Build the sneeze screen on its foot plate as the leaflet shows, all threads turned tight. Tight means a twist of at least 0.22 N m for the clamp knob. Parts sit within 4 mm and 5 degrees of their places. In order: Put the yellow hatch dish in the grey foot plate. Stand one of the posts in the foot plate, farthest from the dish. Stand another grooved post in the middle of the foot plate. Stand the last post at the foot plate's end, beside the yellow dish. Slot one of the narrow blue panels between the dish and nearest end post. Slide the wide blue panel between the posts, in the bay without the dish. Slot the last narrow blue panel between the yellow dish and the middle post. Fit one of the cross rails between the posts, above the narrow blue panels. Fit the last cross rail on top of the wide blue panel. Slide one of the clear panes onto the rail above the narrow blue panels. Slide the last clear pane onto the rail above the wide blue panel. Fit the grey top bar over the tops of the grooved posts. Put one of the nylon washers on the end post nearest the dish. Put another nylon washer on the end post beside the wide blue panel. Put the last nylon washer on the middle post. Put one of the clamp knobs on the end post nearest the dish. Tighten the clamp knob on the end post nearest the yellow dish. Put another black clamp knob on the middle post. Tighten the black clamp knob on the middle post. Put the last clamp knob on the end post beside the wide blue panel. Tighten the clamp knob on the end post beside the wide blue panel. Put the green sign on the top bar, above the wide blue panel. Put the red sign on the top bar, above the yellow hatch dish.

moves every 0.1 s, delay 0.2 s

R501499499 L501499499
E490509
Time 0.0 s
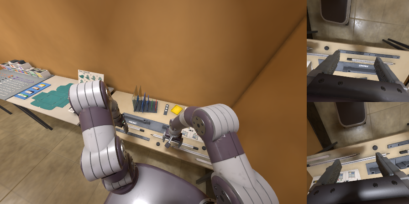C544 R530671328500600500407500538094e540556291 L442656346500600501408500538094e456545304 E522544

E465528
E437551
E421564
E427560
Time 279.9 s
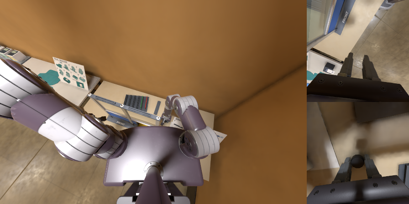C562 R532766336504600499406504534038e532640328 L402660294478597504500504400028e431538280 E500562

R501499499500500500490
hold
R500500499
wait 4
R500491499
R500481500500499500500
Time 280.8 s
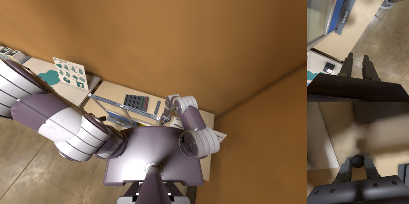C562 R532766337504600499406504534035e532640328 L402660294478597504500504400028e431538280 E500562

R499470501500497500500
R499463502500494499500
R499458504500489498500
R500456506499485498500
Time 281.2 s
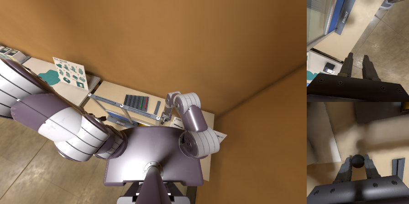C562 R531756337504600499405504531035e531632327 L402660294478597504500504400028e431538280 E500562

R502455506499483497500
R504454506499482497500
R505454505499482497500
R506453505500482498500
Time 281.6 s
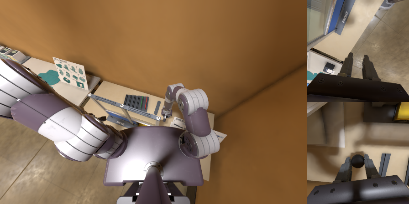C562 R531737340508600501401508509035e530614328 L402660294478597504500504400028e431538280 E500562

R507453504500481498500e502455501
R508453504499481497500
R508454505499482497500
R507454505499482497500
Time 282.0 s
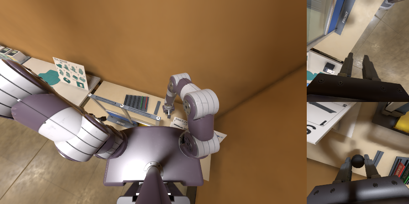C562 R534717343511599504402511482035e531595328 L402661294478597504500504400028e431538280 E500562

R506453506499482498500
R506453506499482498500
R507453506499482497500
R507454505498482497500
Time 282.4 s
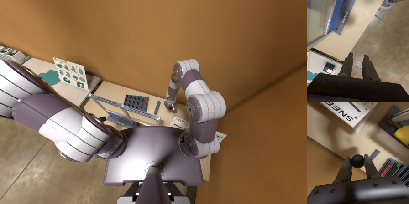C562 R536697345513599506411514456035e532575327 L402661294478597504500504400028e431538280 E500562

R506455505498483498500
R507456505499483498500
R507459505499484498500
R506461505498486499500
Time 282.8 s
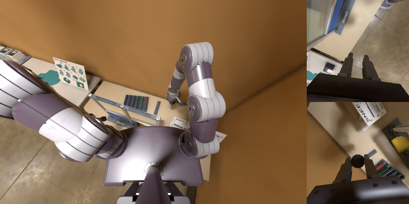C562 R539677348514599508427516434035e534556324 L402661294478597504500504400028e431538280 E500562

R505461505497486501500
R504462505496486502500
R504461505496487503500
R504461506495487505500
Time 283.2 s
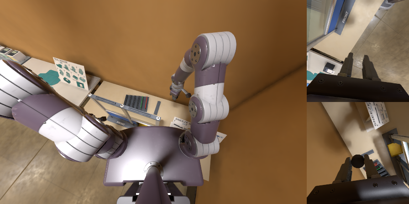C562 R541660351513599509443514419035e538543314 L402661294478597504500504400028e431538280 E500562

R504466505495488505500
R503473504496491505500
R502484502498495503500
R501494500
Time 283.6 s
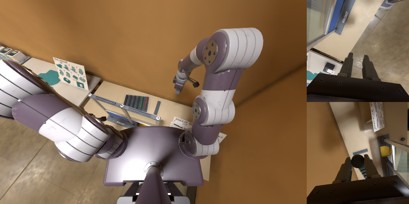C562 R542644353505600504458506409035e543536305 L402661294478597504500504400028e431538280 E500562

hold
hold
hold
B495505500
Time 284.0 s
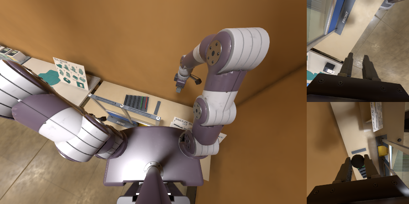C562 R543642353503600503461504408035e544535303 L402661294478597504500504400028e431538280 E500562

B487513500
B477522499
B469529499
B462536499
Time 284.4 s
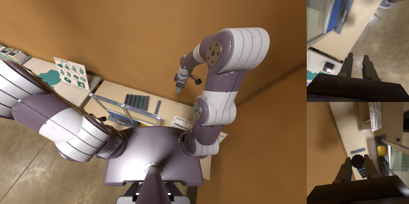C562 R542642353503600502461503408035e542535301 L401661293477597504500504400028e429538278 E500562

B458540500
B456543499
B456543499
B457542499
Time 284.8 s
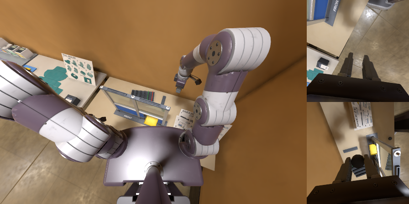C562 R543641353503600503461504408035e546535305 L402661294478597504500505400028e434538282 E500562

B460538499
B466533499
B473526500
B482518500
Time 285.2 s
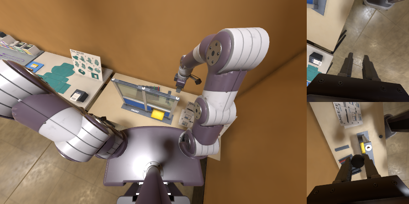C562 R543641354504600503461504408035e546535305 L402661295478597504500505400028e434538282 E500562

B491508500
hold
hold
R502501502
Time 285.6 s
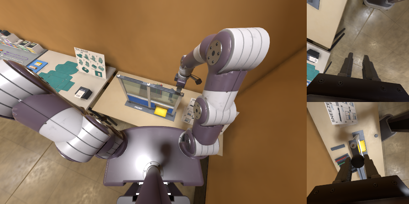C561 R544641354504600503461504408035e546535305 L403661295478597505500505400028e434538282 E500562

hold
hold
hold
hold
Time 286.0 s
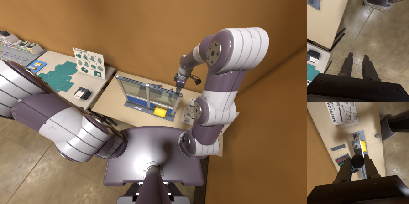C562 R542642353503600502461503408035e543535302 L401661294477597504500504400028e430538279 E500562

hold
hold
R503502501499498501500
R503503501499496502500
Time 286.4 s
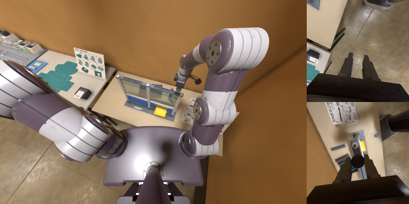C562 R543642353503600503461504408035e544535303 L402661294478597504500504400028e431538280 E500562

R503503501499496502500
R503503501498497502500
R502502501499498501500
hold
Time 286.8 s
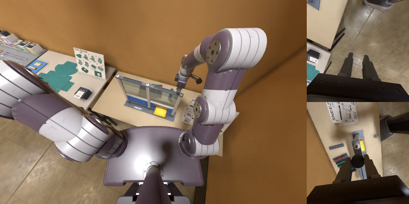C562 R544643354501600501465501406035e545536305 L402661294478597504500504400028e431538280 E500562

hold
hold
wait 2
R500499498
hold
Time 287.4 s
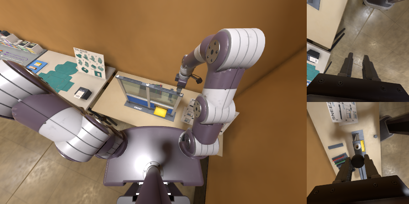C562 R544644355500600500466500406035e545537306 L402661294478597504500504400028e431538280 E500562

hold
hold
R506501497
R512504494
R515506492
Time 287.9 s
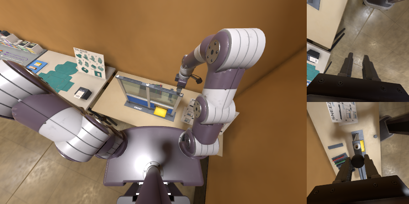C562 R544644354500600500466500406035e545537306 L402661294478597504500504400028e431538280 E500562

R514507493499500500500
R510506495
R505505497500500500500
R502503498
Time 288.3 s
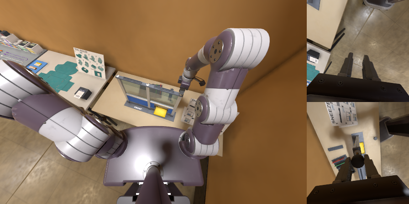C562 R549646352500600500466500406035e547537306 L402661294478597504500504400028e431538280 E500562

hold
hold
R500500499
R500502499501499500500
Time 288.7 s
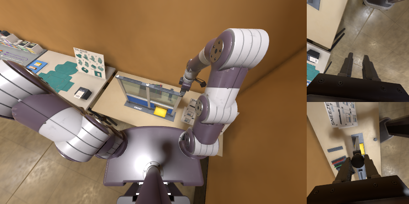C562 R550648351500600499466499406035e548538307 L402661294478597504500504400028e431538280 E500562

R499503500
R499503500
R499502500
R499502499
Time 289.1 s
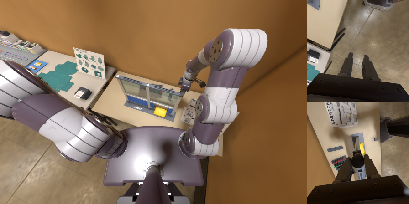C562 R550649352500600500467500406035e548538308 L402661294478597504500504400028e431538280 E500562

R500502499
R501502499
hold
hold
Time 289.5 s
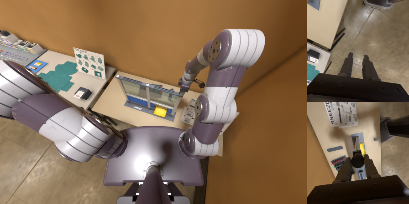C562 R550651352500600500467500406035e548539309 L402661294478597504500504400028e431538280 E500562

hold
R500500499
R500502499
R500503499
R500502498500504500500
R500502498500521500500
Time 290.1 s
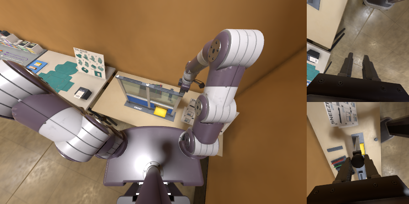C562 R550651352500600500467500406036e548539309 L402661294478597504500504400028e431538280 E500562

R501502499499540500500
R501502499499549500500
R501502499500551500500
R500502498500551500500
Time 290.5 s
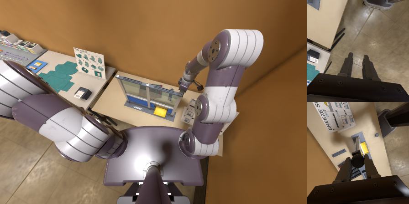C562 R550651352500600500440501420035e548539310 L402661294478597504500504400028e431539280 E500562

R501502498500551500500
R501502499500551500500
R501502499500551500500
R501502499500551500500
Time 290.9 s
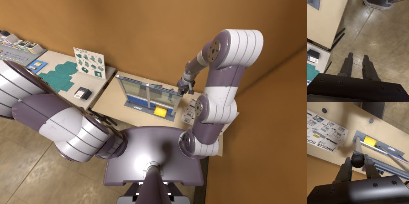C562 R550651352500600500401500483035e548539309 L402661294478597504500504400028e431538280 E500562

R501502499500551500500
R501502499500551500500
R501502499500552500500
R501502499500551500500
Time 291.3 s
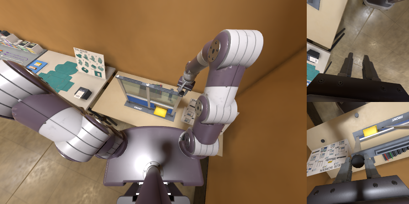C562 R550651352500600500412500548035e548539309 L402661294478597504500504400028e431538280 E500562

R501502498500550500500
R501502498500550500500
R501502499500551500500
R501502499499551500500
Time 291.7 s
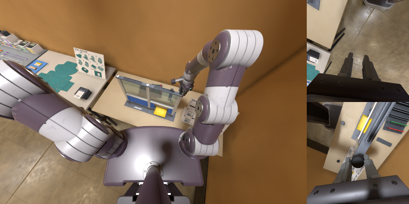C562 R550651352500600501479499598035e548539309 L402661294478597504500504400028e431538280 E500562

R501502499499551500500
R501502498500551500500
R501502498500550499500
R501502498499551500500
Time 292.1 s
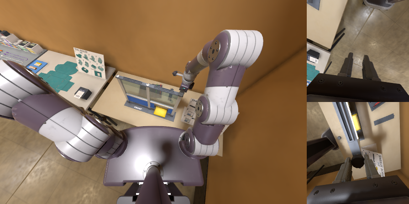C562 R550651352500600500545500590035e548539309 L402661294478597504500504400028e431538280 E500562

R501502498499547500500
R501502498500530500500
R501502498500511500500
hold
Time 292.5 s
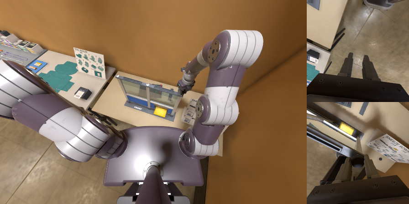C562 R550651352500600500596500528035e548539309 L402661294478597504500504400028e431538280 E500562

hold
R502502498499499500510
R502502497499494500509
R501502498500475500500
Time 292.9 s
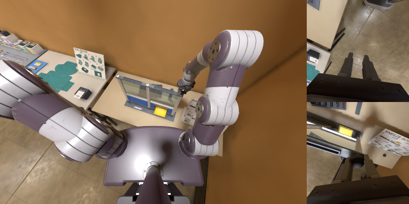C562 R550651352500600501598500519035e548539309 L402661294478597504500504400028e431538280 E500562

R501500499500456500500
R501499498500447500500
R500499498500446500500
R500500499500446501500
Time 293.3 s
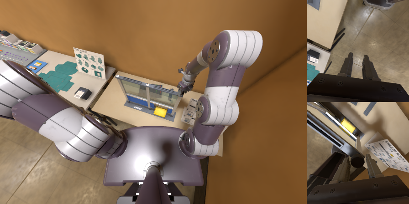C562 R550652351500600500579500561044e548540309 L402661294478597504500504400028e431538280 E500562

R500499500500446501500
R501499499500446500500
R501499499500446500500
R500500499500447501500
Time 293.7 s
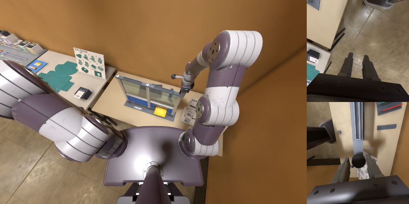C562 R550652351500600500509500600044e548540309 L402661294478597504500504400028e431538280 E500562

R500500499500445501500
R501500499500445500500
R501499499500446500500
R500499499500447500500
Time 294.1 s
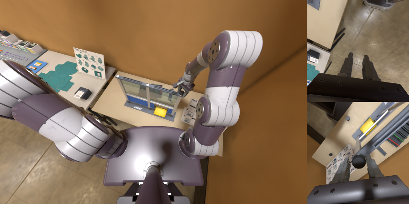C562 R550652351500600500441500581044e548540309 L402661294478597504500504400028e431538280 E500562

R500499499500446500500
R500500499500446500500
R501500499500446501500
R501499499500446501500
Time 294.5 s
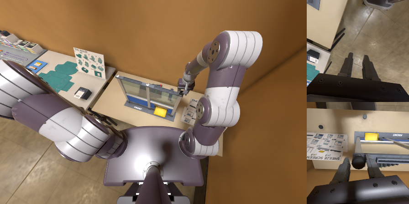C562 R550652351500600500400500502044e548540309 L402661294478597504500504400028e431538280 E500562

R501499499500446500500
R500499499500445500500
R500499499500446500500
R500499499501446500500
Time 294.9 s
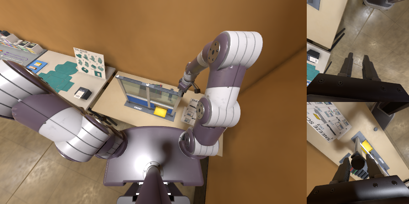C562 R550652351500600500430500428044e548540309 L402661294478597504500504400028e431538280 E500562

R501500499501446500500
R501500498500446500500
R500499499500446500500
R500499499500447500500
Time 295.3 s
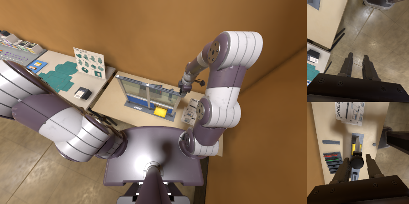C562 R550652351500600500506500400044e548540309 L402661294478597504500504400028e431538280 E500562

R501500499500447500500
R501500499500445500500
R500499499500449501487
R500499499500471501500
